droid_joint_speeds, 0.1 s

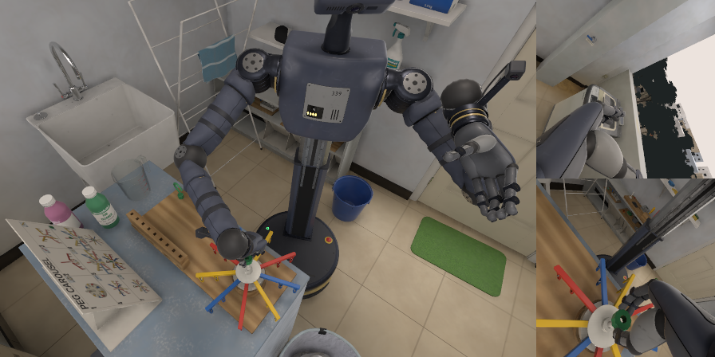R joints 57 28 -65 77 84 -104 -124, 499 -152 166, 19 3 -98, -97 19 -18, 26, tips 15 26 124, 24 68 125, 6 67 125, -10 42 56, -22 42 51. L joints 57 41 -12 139 28 -103 145, 517 248 656, 85 -52 4, -50 -80 34, 96, tips 15 12 123, 21 -106 124, 4 -106 125, -13 -107 122, -28 -104 102. Torso joints 919. Base. Camera 877 -25 1003, -64 -12 -76, -20 98 2

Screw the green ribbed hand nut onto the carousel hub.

[0.01, -0.06, -0.01, -0.10, -0.02, 0.00, -0.04, 0.88, 0.000, 0.000, 0.000, 0.000, 0.000, 0.000, 0.000, 0.000, 0.000, 0.000, 0.000, 0.000, 0.000, 0.000, 0.000, -0.03, 0.01, 0.02, -0.02, 0.00, 0.04, -0.01, 0.00, 0.000, 0.000, 0.000, 0.000, 0.000, 0.000, 0.000, 0.000, 0.000, 0.000, 0.000, 0.000, 0.000, 0.000, 0.000, 0.000, 0.000, 0.000, 0.00]
